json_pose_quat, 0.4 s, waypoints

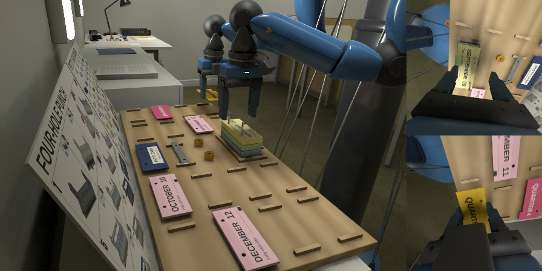R 295 -279 87, 0 0 -100, 100 0 0, 55. L 341 16 125, 0 0 -100, 100 -1 0, 71. Base. Camera 667 635 372, -32 -85 -41, -94 34 3
{"right": {"position": [0.295, -0.279, 0.087], "rotation": [0.001, 0.707, 0.708, 0.002], "gripper": 0.055}, "left": {"position": [0.341, 0.016, 0.125], "rotation": [0.002, 0.709, 0.705, -0.001], "gripper": 0.071}, "base": [0.000, 0.000, 0.000]}

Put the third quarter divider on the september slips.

{"right": {"position": [0.305, -0.152, 0.129], "rotation": [-0.003, 0.707, 0.708, 0.002], "gripper": 0.049}, "left": {"position": [0.459, 0.099, 0.104], "rotation": [0.000, 0.709, 0.705, 0.000]}}
